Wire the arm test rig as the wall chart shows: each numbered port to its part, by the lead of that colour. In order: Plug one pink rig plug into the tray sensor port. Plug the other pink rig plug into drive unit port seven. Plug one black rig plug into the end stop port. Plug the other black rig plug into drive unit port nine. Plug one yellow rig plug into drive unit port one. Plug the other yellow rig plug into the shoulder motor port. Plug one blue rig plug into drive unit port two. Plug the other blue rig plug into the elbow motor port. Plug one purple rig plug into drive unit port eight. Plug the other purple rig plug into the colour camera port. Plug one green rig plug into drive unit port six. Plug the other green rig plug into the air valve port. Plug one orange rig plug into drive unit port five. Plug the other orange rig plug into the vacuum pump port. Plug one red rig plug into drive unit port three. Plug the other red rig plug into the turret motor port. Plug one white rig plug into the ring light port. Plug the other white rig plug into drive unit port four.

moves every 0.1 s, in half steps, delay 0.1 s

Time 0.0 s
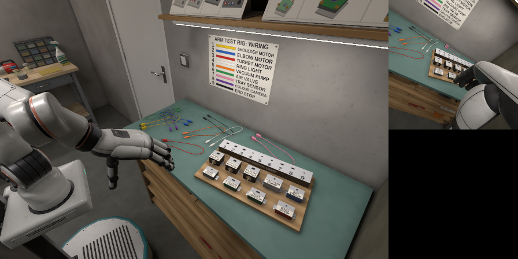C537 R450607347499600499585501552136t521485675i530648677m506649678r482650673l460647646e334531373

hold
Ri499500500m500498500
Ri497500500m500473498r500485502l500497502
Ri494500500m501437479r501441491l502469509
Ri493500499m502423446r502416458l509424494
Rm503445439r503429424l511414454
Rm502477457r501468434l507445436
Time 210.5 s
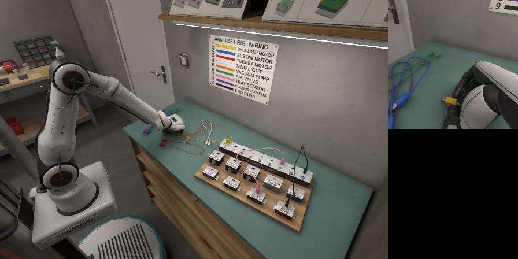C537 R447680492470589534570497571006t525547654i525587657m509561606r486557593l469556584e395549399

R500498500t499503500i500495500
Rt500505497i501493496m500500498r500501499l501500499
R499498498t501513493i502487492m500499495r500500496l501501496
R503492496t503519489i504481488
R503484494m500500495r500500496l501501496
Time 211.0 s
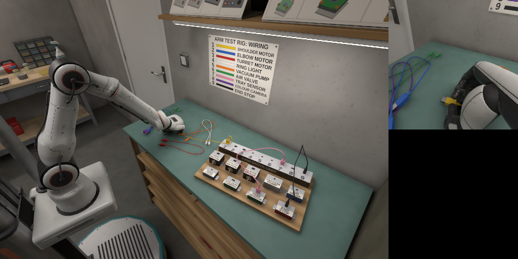C537 R447680492470589534570497571000t525550654i526582656m509561604r486557592l470556583e395549399

R507476492t502516493i503484492m500500495r500500496l501501497
R509472491t501512495i502488494r500500496l501501497
R512468492t501508497i502491496m500500496r500501496l500500497
R510472493m500500496r500501496l500500497
R504480495m500500496r500501496l500501497
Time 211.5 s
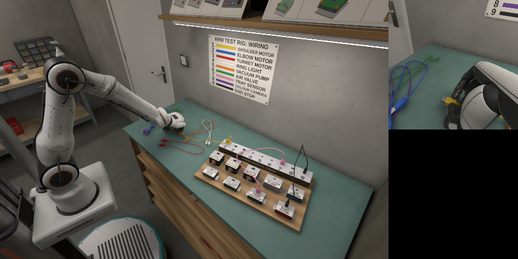C537 R450674491470589534570497571000t525550654i526582656m509561596r486557585l470557577e393547396

Rm500500496r499501496l500501497
R499498498
Rm500502498r499502498l500501498
R501496497
R505482493499502498500m500502498r500502499l500501499
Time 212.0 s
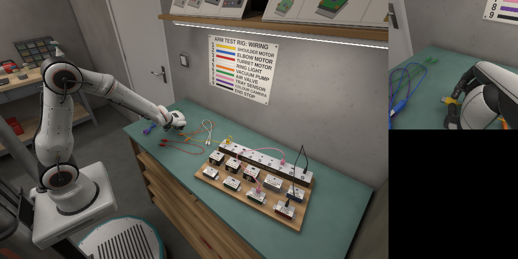C537 R450672491470589534570497571001t525550654i526582657m509562590r486559580l469559573e392546395

R511462490497504499500
R518442486493506499500t501510496i501490495r500502499
R523430484489508497500t501512495i502488494
R521430484488510495500t501514494i502486493
R519434485487512493500t502516492i503484491
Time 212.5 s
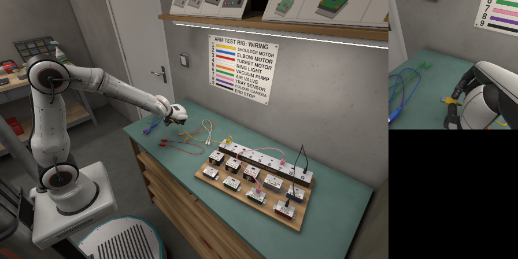C537 R455659488474591531574499567001t525550654i526582657m509564589r486561579l469560572e386543391

R519434485487514493500t502518491i503482490
R519438485487518493500t503520490i504480488
R518444486488522495500
R516448487491524496500
R516448487491524496500
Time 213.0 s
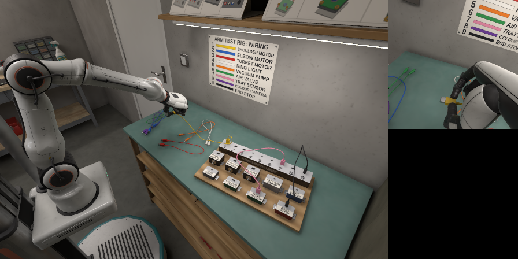C537 R461643484483595526585501553000t525551654i529582657m509564589r486561579l469560572e376540384

R516448487491526496500
R513452486494534497500
R513454486499538498500
R513456486502542499500
R511466487505546497500
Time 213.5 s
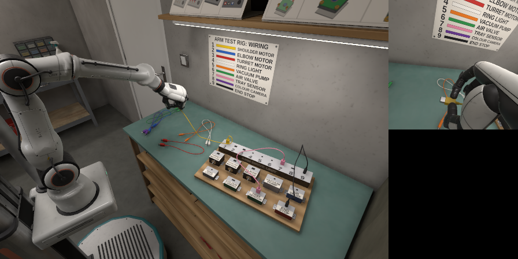C537 R466630481493596527597500524000t525551654i529582657m509564589r486561579l469560572e371538381

R506474490510548497500
R502482490515550499500
R498492492521550498500
R495500494522552495500
R494502497520556494500
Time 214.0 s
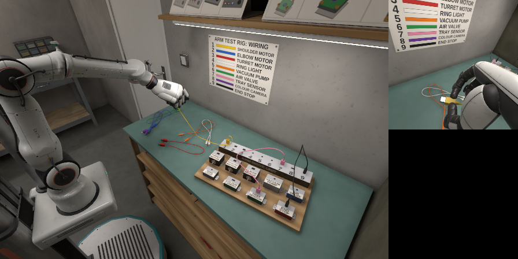C537 R468624479510591541598499478000t525551654i529582657m509564589r486561579l469560572e367538378

R493502499515560494500
R492504502509562495500t504519490
R492504502504562498500
R493504504502562499500
R494502505500562500500
